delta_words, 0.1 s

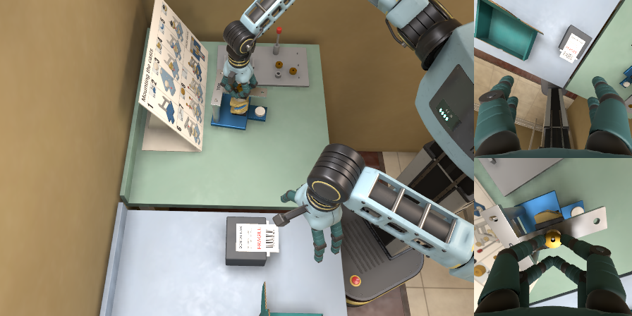R 23 998 767, 0 100 0, 89 0 -46, 18, tips 18 -17 130, 19 17 130, -19 5 126, -19 -5 127. L 157 754 260, 0 100 0, -43 0 90, 112, tips 19 66 131, 19 -66 131, -19 -66 131, -19 66 131. Camera 1139, 2 88 47, 100 -2 0

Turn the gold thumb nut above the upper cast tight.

R right 1 up 1 near 1 ccw 5 close 15t500524489i503463476m500477485r500523484 L right 0 tipaway 0
